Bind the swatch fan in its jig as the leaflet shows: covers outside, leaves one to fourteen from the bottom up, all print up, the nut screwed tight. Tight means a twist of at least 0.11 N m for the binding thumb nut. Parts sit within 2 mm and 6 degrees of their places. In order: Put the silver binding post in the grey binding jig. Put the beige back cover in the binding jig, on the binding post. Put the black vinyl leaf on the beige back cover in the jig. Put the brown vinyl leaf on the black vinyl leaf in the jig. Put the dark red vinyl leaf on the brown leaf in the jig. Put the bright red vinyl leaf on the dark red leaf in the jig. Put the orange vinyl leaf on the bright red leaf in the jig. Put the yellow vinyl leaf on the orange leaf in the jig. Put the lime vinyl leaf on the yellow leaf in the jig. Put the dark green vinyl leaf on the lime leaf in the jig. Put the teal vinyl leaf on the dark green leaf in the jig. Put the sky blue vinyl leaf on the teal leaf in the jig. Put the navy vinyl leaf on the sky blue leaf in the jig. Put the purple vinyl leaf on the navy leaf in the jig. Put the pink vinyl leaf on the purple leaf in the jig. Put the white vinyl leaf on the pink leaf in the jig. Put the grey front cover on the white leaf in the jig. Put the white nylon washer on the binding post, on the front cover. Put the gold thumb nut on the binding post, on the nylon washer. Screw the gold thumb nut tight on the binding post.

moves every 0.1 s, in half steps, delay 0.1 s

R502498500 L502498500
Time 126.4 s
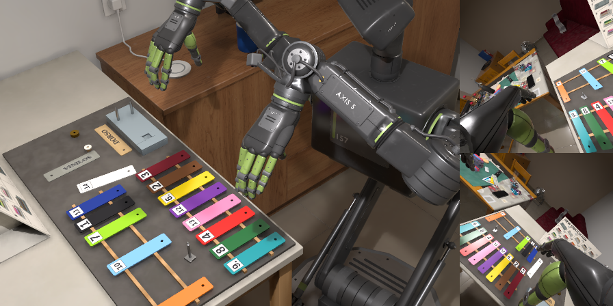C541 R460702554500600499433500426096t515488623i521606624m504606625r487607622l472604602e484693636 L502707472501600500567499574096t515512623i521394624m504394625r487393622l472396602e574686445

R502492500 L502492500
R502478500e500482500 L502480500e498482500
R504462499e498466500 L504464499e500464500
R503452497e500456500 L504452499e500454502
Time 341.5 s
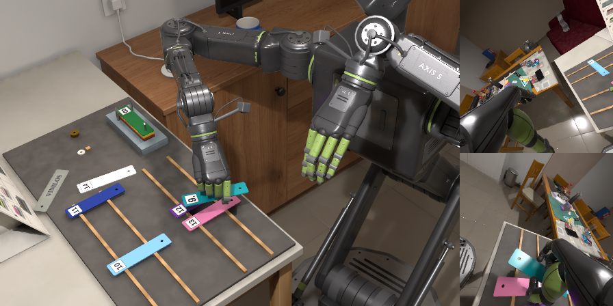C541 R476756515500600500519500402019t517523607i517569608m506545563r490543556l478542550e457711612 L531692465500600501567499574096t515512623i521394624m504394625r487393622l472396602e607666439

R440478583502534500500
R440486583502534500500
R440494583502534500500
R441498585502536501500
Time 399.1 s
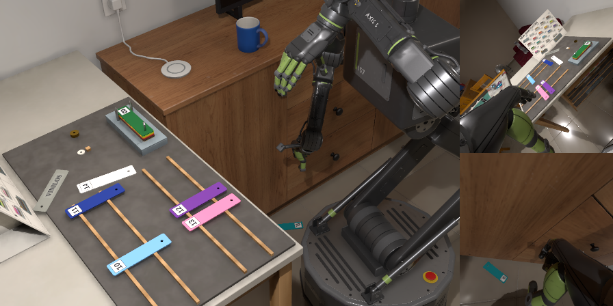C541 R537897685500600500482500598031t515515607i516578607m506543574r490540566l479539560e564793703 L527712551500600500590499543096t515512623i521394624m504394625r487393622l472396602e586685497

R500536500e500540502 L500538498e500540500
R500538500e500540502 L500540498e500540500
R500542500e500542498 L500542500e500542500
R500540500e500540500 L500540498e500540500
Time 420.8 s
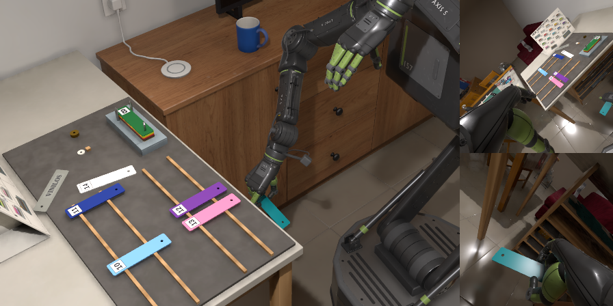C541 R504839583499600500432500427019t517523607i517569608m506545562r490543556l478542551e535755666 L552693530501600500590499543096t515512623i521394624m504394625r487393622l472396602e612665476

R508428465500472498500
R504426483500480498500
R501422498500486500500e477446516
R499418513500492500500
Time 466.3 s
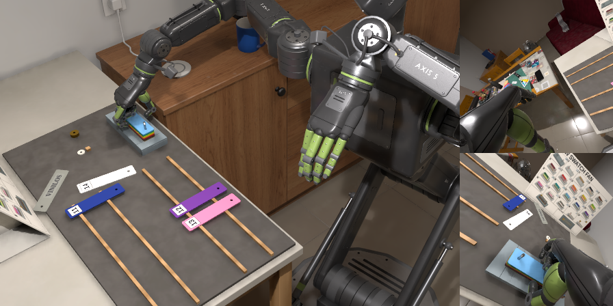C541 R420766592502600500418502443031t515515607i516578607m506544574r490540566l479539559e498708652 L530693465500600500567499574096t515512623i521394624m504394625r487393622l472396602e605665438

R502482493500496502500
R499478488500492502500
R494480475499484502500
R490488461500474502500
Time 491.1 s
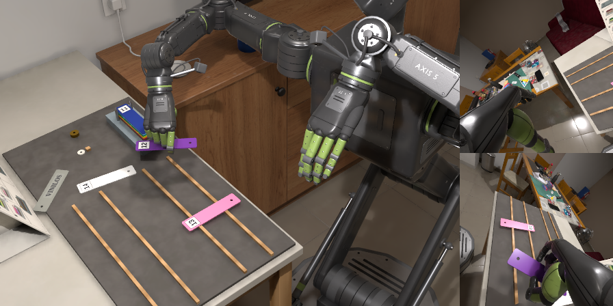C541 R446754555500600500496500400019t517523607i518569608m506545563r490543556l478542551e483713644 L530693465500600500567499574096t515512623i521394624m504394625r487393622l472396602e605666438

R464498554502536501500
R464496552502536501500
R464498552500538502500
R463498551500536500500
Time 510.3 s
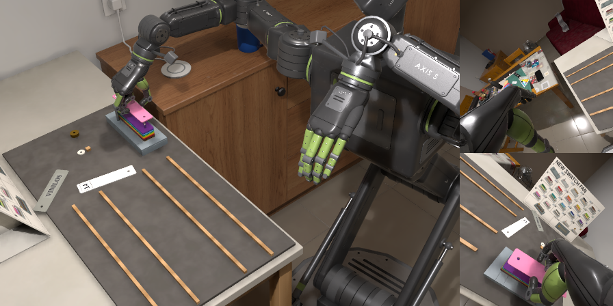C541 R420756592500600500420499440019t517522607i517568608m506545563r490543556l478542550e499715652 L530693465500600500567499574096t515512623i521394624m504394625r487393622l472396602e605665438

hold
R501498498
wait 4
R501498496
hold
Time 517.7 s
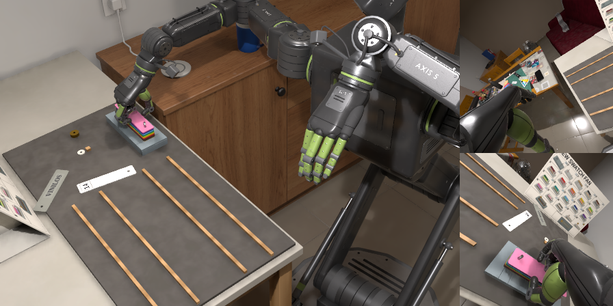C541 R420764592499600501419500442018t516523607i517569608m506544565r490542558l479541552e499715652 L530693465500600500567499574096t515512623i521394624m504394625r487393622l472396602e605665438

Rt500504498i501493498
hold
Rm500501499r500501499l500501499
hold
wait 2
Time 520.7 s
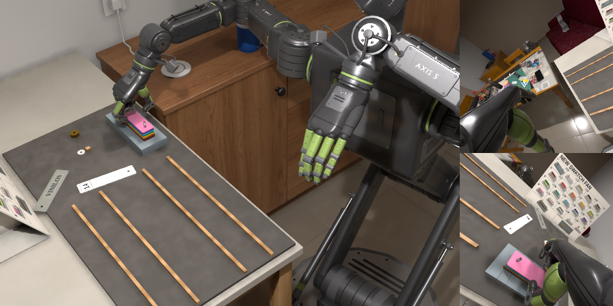C541 R420760590500600500423500436030t516516607i516578607m506544574r490540566l479540559e496716651 L530692465500600500567500574096t515512623i521394624m504394625r487393622l472396602e605665438

R490502459502464500500
R489502457500462500500
R490502459500460500500
R490502459500460500500
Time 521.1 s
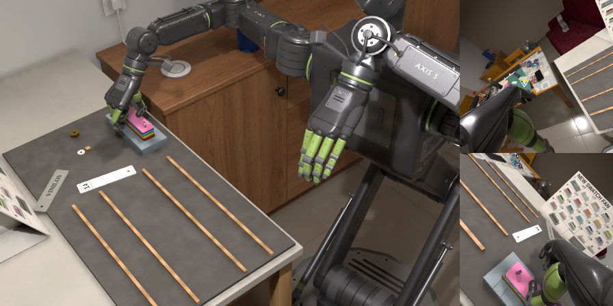C541 R417760583500600500441500419030t516516607i516578607m506544574r490540566l479540559e490715648 L530693465500600500567499574096t515512623i521394624m504394625r487393622l472396602e605665438

R492502459500462500500
R492500459500462500500
R490498459500462500500e454500464
R490498459500462500500
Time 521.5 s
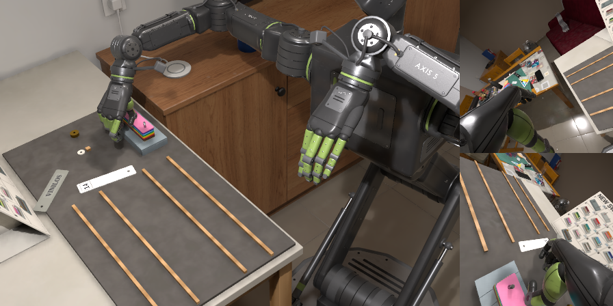C541 R414761573500600500471500404030t516516607i516578607m506544574r490540566l479540559e477713639 L530693465500600500567499574096t515512623i521394624m504394625r487393622l472396602e605665438

R490496459500462500500
R490496459500462498500
R490498459500462498500
R490500459500462500500
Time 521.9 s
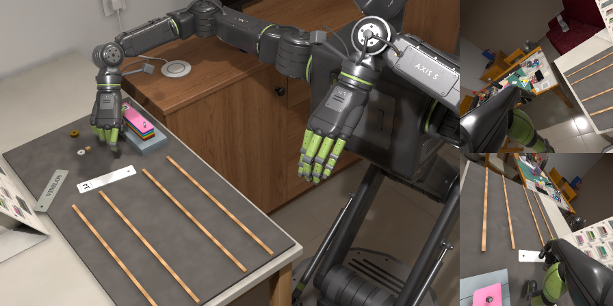C541 R412761564501600500500500400030t516516607i516578607m506544574r490540566l479540559e467711630 L530693465500600500567499574096t515512623i521394624m504394625r487393622l472396602e605665438

R492506459500462500500
R492514461500462500500
R491526463500464500500
R493534465500468500500
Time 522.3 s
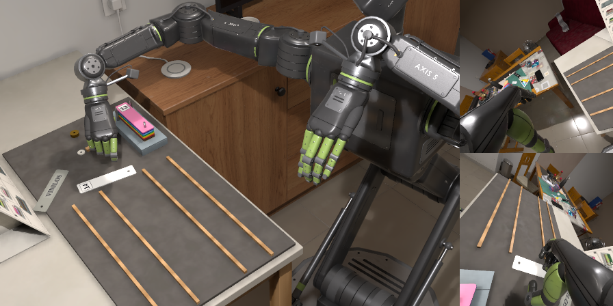C541 R409763556501600500525500403030t516516607i516578607m506544574r490540566l479540559e460709620 L530693465500600500567499574096t515512623i521394624m504394625r487393622l472396602e605665438

R495530472500476500500
R498518484500484500500
R500508494500492502500
hold
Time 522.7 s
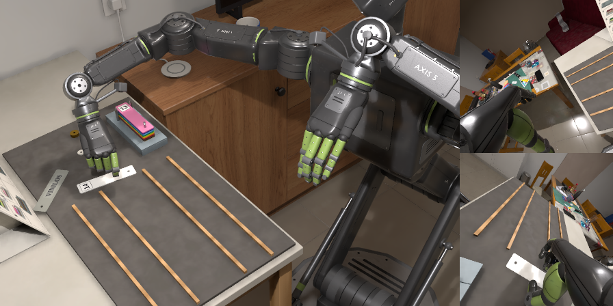C541 R407770550501600500544500410030t516516607i516578607m506544574r490540566l479540559e455710609 L530693465501600500567499574096t515512623i521394624m504394625r487393622l472396602e605665438

hold
R504496499500500500500
hold
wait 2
R502496501
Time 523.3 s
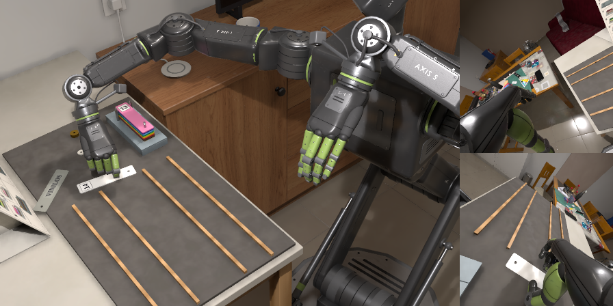C541 R407770550500600500544500410030t516516607i516578607m506544574r490540566l479540559e455710609 L530693465501600500567499574096t515512623i521394624m504394625r487393622l472396602e605665438

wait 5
R502498501
R503496503
hold
hold
hold
R500510498
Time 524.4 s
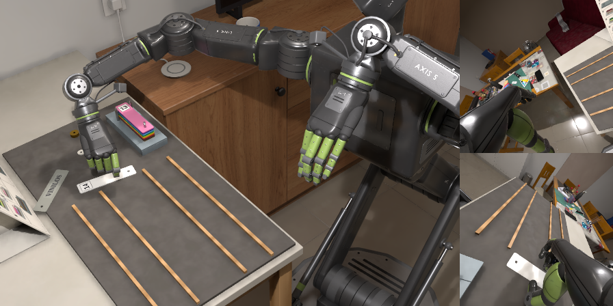C541 R407770550500600500544500410030t516516607i516578607m506544574r490540566l479540559e455710609 L530693465501600500567499574096t515512623i521394624m504394625r487393622l472396602e605665438

R497522497
R497530497
R499530496
R500522498
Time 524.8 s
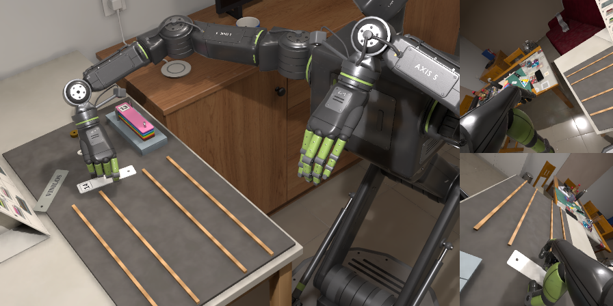C541 R407774550500600500544500410030t516516607i516578607m506544574r490540566l479540559e454711607 L530693465501600500567499574096t515512623i521394624m504394625r487393622l472396602e605665438

R502512500
hold
hold
hold
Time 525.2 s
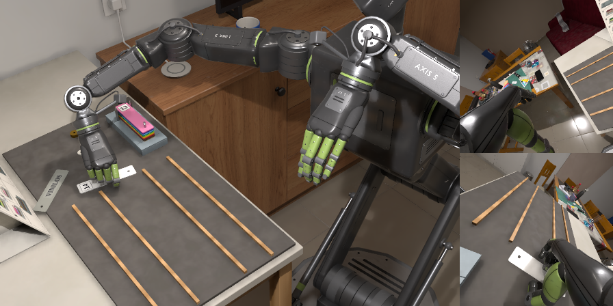C541 R406778549500600500544500410030t516516607i516578607m506544574r490540566l479540559e454712606 L530693465500600500567499574096t515512623i521394624m504394625r487393622l472396602e605665438

Rt500505500i500495501
hold
hold
R503502503t501503499i501495500
Rt501502500i501495500
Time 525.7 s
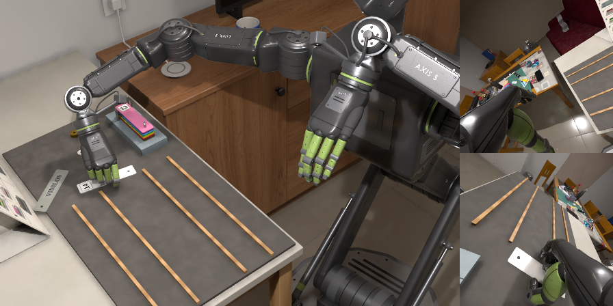C541 R406777549500600500544500410024t516521607i516575608m506544574r490540566l479540559e454712606 L530693465500600500567499574096t515512623i521394624m504394625r487393622l472396602e605665438

hold
Rt500501500i500495500
Rt500501500
Rt500503500i500495501
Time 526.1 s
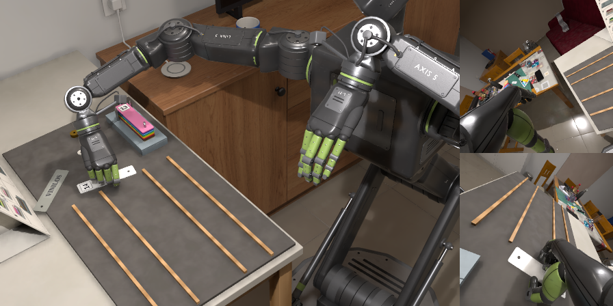C541 R406778549500600500544499410019t517523607i517570607m506544574r490540566l479540559e454712606 L530693465501600500567499574096t515512623i521394624m504394625r487393622l472396602e605665438

Rt500503500i500500501
Rt500501499i500499500
Rt500503498i501496498m500500498r500500498l500500498
R503496503t500505498i501493498m500500497r500500497
R503488503m500500497l501500497
R503472505500504502500t500506498i501493498m500500497r500500497
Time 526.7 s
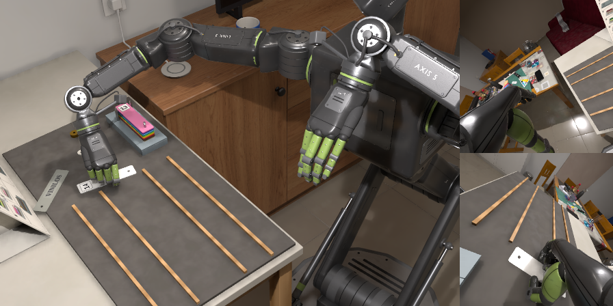C541 R406778549500600500544500410018t517523606i517570607m506544572r490540564l479540558e454712607 L530693465501600500567499574096t515512623i521394624m504394625r487393622l472396602e605665438

R507456511500510502500m500500497r500500497l501501498e511482526 Le498500500
R510448522500520500500m500500497l500500498e519482543
R512448530500530500500m500500497r500500497l500500498
R511450536500534500500
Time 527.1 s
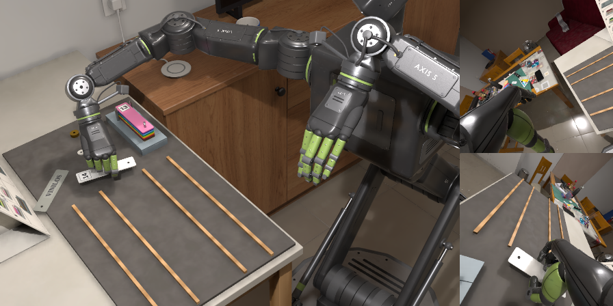C541 R407769553500600500534500406018t517523607i517570608m506544568r490540561l479540555e458709616 L530693465501600500567499574096t515512623i521394624m504394625r487393622l472396602e605665438

R512448538500536500500m500500497r500500497l500501498
R514450538500536500500
R514454538500536500500m500500497r499501498l500501498
R514464538500536502500
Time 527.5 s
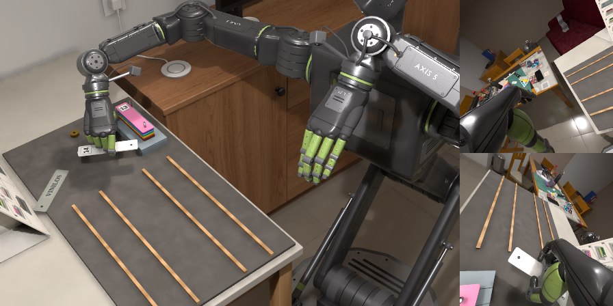C541 R410760560500600500511500401018t517523607i517570608m506544565r491540558l479541553e464710626 L530693465501600500567499574096t515512623i521394624m504394625r487393622l472396602e605666438

R514474540500536500500
R514484540500536500500m500501499r500501499l500501499
R514494538500536500500
R514498538500536500500
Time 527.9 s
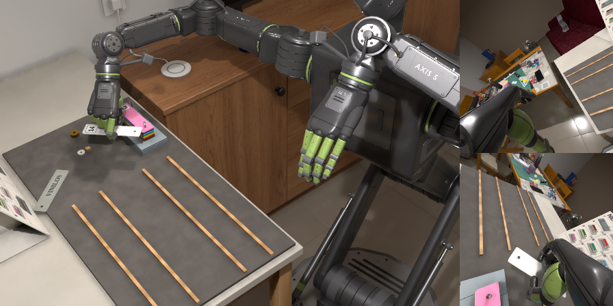C541 R412754569500600500483500401019t517523607i517570608m506544564r490541557l478541552e473712636 L530693465501600500567499574096t515512623i521394624m504394625r487393622l472396602e605666438

R514496538500536502500r500502499e544518534
R514496540500536502500e543520530
R514498540500534500500
R514498538500534500500
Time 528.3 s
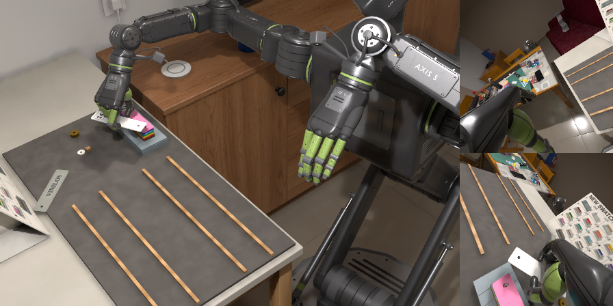C541 R415754579500600500454500411019t517523607i517570608m506545563r490543556l478542551e485717645 L530693465500600500567499574096t515512623i521394624m504394625r487393622l472396602e605665438

R514498538500536500500
R514496538500536500500
R514498538500536500500
R512500532500532502500
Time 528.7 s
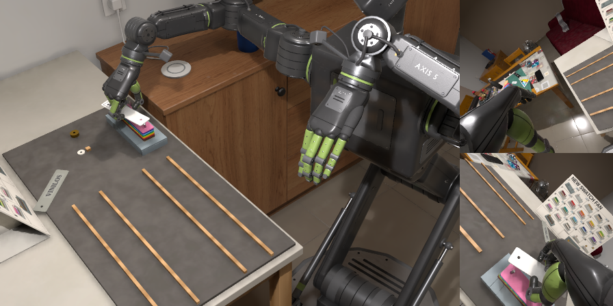C541 R418754587500600500432500427019t517523607i517570608m506545563r490543556l478542551e494718650 L530693465501600500567499574096t515512623i521394624m504394625r487393622l472396602e605665438

R509504527502526501500
R507506519502518500500
R504506509
R502504501500502500500e502510500
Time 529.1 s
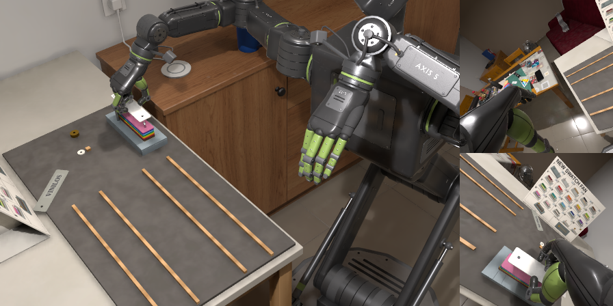C541 R420755593500600500420500440019t517523607i517570608m506545563r490543556l478542551e498717652 L530693465500600500567499574096t515512623i521394624m504394625r487393622l472396602e605665438

Re500510498
hold
hold
hold
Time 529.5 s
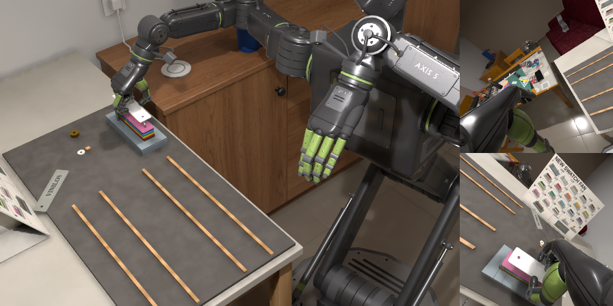C541 R419756593500600500420500440019t517523607i517570608m506545563r490543556l478542551e498719651 L530693465500600500567499574096t515512623i521394624m504394625r487393622l472396602e605665438

hold
hold
R501498498
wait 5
R501502496502500501500
R502506493505500503500
R505508495
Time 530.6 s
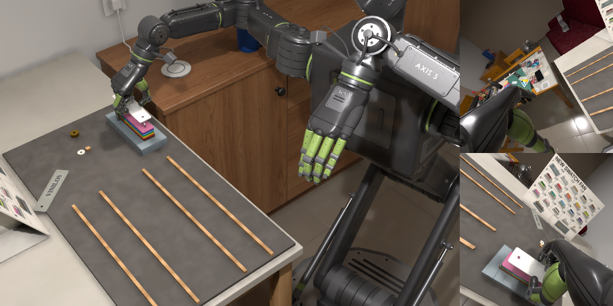C541 R420757592500600501420500440019t517523607i517570608m506545563r490543556l478542551e498718651 L530693465500600500567499574096t515512623i521394624m504394625r487393622l472396602e605665438

R504508499
R502506500
R500504500
hold
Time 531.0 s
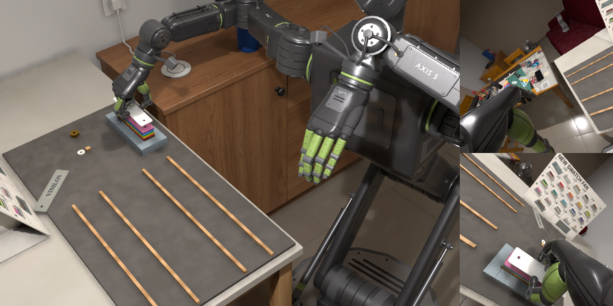C541 R420759592499600502420501440019t517523607i517570608m506545563r490543556l478542551e498718652 L530693465500600500567499574096t515512623i521394624m504394625r487393622l472396602e605665438

hold
R501498498
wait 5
R502498500
hold
R502502500
R502506500
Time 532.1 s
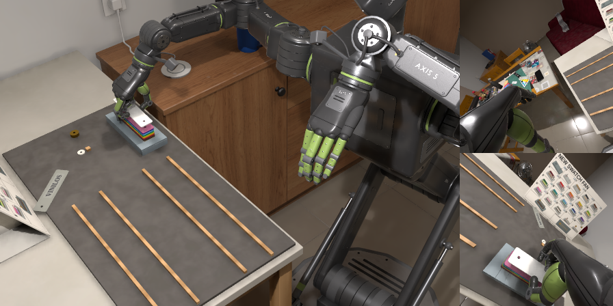C541 R420759592499600502420501440019t517523607i517570608m506545563r490543556l478542551e499718652 L530693465500600500567499574096t515512623i521394624m504394625r487393622l472396602e605665438

R502510500
R503510497
R501506498
R502502500
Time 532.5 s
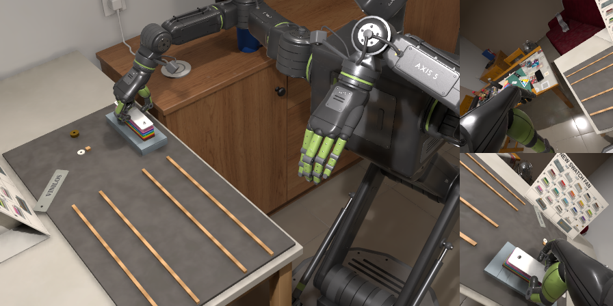C541 R420762592499600502420501440019t517523607i517570608m506545563r490543556l478542551e499718652 L530693465500600500567499574096t515512623i521394624m504394625r487393622l472396602e605665438

R502500500
R502502500
R500506498
R501508498
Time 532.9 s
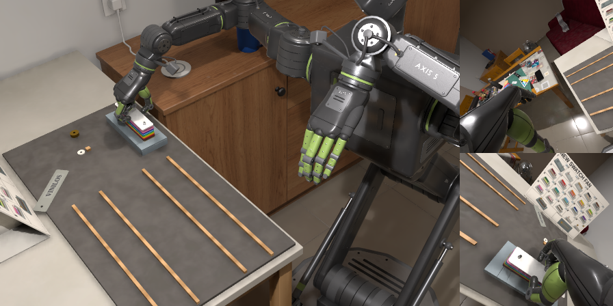C541 R420763593499600502420501440019t517523607i517570608m506545563r490543556l478542551e499718652 L530693465500600500567499574096t515512623i521394624m504394625r487393622l472396602e605665438

R501506498
hold
R502498500500500502500
hold
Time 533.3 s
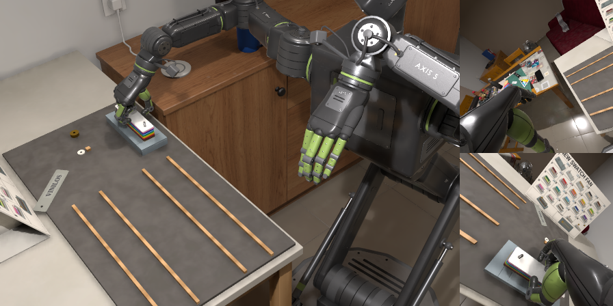C541 R420764592499600502420500440019t517523607i517570608m506545563r490543556l478542551e499718652 L530693465500600500567499574096t515512623i521394624m504394625r487393622l472396602e605665438

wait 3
Rt501506499i501492497
hold
hold
Rt501503499i501496499
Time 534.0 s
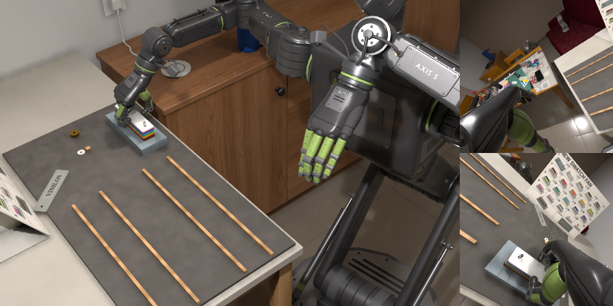C541 R420764592498600502420500440019t517523607i517569608m506545563r490543556l478542551e499718652 L530693465500600500567499574096t515512623i521394624m504394625r487393622l472396602e605665438

Rt500500499i500501500
Rt500498500i500503500
Rt499495501i499505500
Rt498493501i499508500m500499503r500499502l500499501
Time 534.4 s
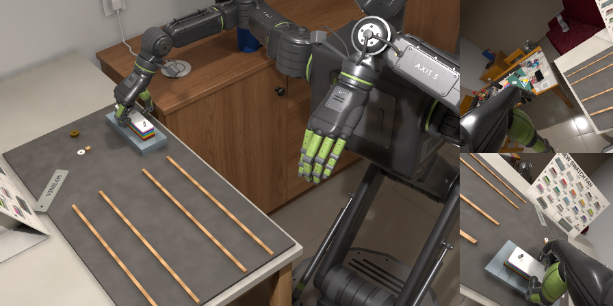C541 R420764593498600502420500440021t517522607i517571608m506545563r490543556l478542551e499718652 L530693465500600500567499574096t515512623i521394624m504394625r487393622l472396602e605665438

Rm500500506r500496503l501498505
Rm500500506r500499505l500499503
Rt501499500m500500506r500499503l501498504
Rm500499505r500501505l501498503
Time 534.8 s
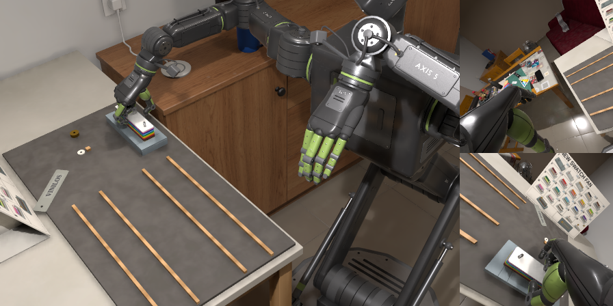C541 R420764593498600502420500440030t515516608i516578608m506544569r490541560l478540555e499718652 L530693465500600500567499574096t515512623i521394624m504394625r487393622l472396602e605665438

Rm500499504r500499505l501498503
Rm500500503l500500502
Rr500500502
Rm500500501r500500501l500500501
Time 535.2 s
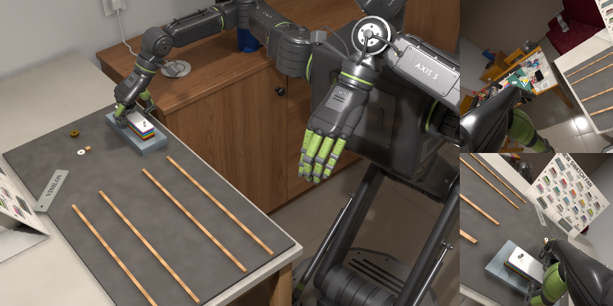C541 R420764593498600502420500440030t516516608i516578608m506544574r490540565l479539559e499718652 L530693465500600500567499574096t515512623i521394624m504394625r487393622l472396602e605665438

Rr500500501l500500502
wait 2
R502490500498500499500
R499484496
R490482486498506499500
R477482473498512499500
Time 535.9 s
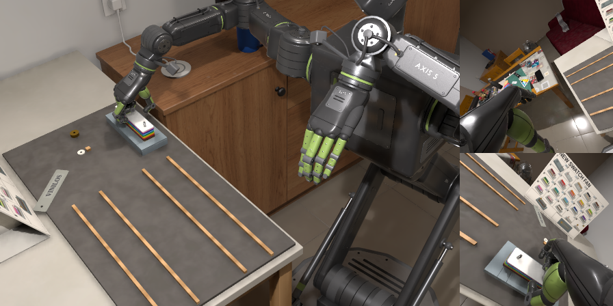C541 R420762592499600501420500441030t516516608i516578608m506544574r490540566l478539560e498718651 L530693465500600500567499574096t515512623i521394624m504394625r487393622l472396602e605665438

R460490454498520499500
R445500436500528500500e424486461
R436510425500532500500e413484448
R433512422500534502500e415482441
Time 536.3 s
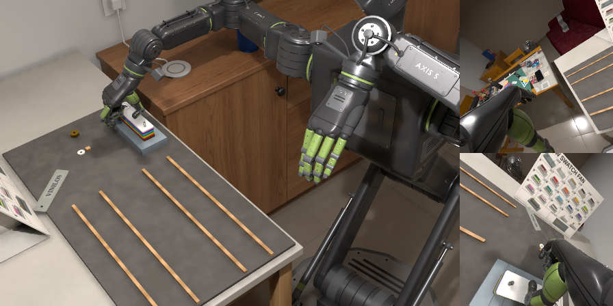C541 R412761583500600500412500452030t516516608i516578608m506544574r490540566l478539560e488716647 L530693465500600500567500574096t515512623i521394624m504394625r487393622l472396602e605665438

R433512422500534502500
R433512424500534502500
R433514424500534502500
R433512424501534504500
